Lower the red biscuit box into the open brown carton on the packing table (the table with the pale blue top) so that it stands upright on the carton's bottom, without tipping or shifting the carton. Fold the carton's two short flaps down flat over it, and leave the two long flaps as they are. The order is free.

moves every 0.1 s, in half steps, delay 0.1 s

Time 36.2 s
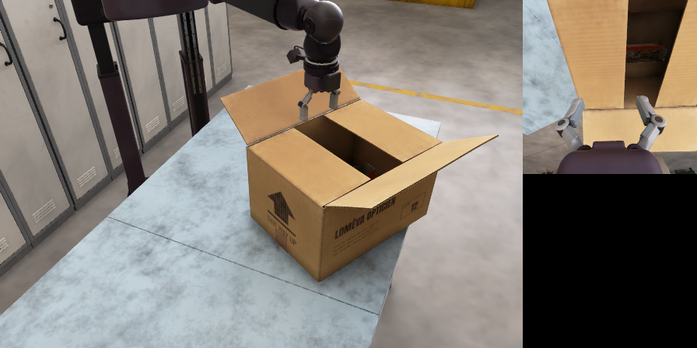C538 R526622457500600499581501558070e511573478

hold
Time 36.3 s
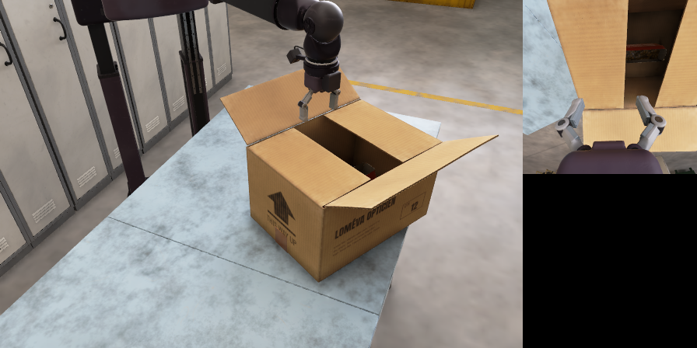C538 R526622457500600499581501558070e511573478

done
